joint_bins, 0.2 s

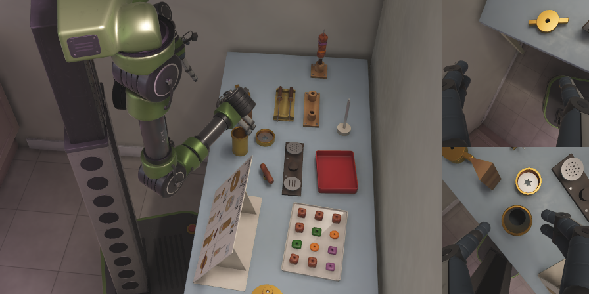R joints -41 -7 103 -139 77 -99, 351 102 903, 28 23 -93, 63 -77 0, 73, tips 0 -46 146, 12 45 147, -12 45 147. L joints 70 -33 133 29 -113 22, 229 384 965, 38 30 -88, 8 -95 -29, 126, tips 0 75 145, 12 -74 147, -12 -74 147. Torso joints 750. Base. Camera 89 -1247 2409, 9 64 -76, 98 -18 -3

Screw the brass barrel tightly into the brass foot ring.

129 128 128 129 130 124 149 128 128 128 128 128 128 128 128 128 128 128 128 128 128 128 255 128 128 128 128 128 128 128 128 128 128 128 128 128
